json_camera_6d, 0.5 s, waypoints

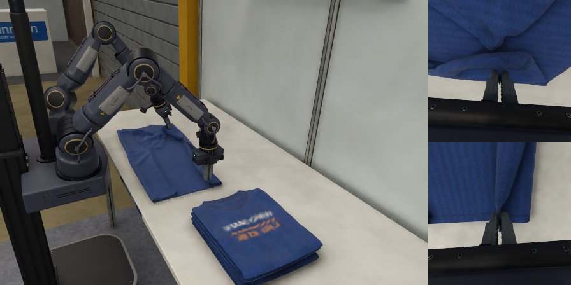R -25 132 1293, -3 90 44, 88 -19 44, 5. L -229 -87 1690, 27 78 57, -48 -40 78, 4. Base. Camera 733, 3 -90 -44
{"right": {"position": [-0.025, 0.132, 1.293], "rotation": [-0.482, -0.401, 0.779, 0.875, -0.191, 0.444], "gripper": 0.005}, "left": {"position": [-0.229, -0.087, 1.690], "rotation": [-0.833, 0.486, -0.266, -0.482, -0.399, 0.780], "gripper": 0.004}, "base": [0.000, 0.000, 0.000]}

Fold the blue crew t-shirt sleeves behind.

{"right": {"position": [-0.029, 0.135, 1.292], "rotation": [-0.482, -0.401, 0.779, 0.876, -0.191, 0.444], "gripper": 0.005}, "left": {"position": [-0.237, -0.084, 1.686], "rotation": [-0.840, 0.470, -0.270, -0.475, -0.399, 0.784], "gripper": 0.004}, "base": [0.000, 0.000, 0.000]}
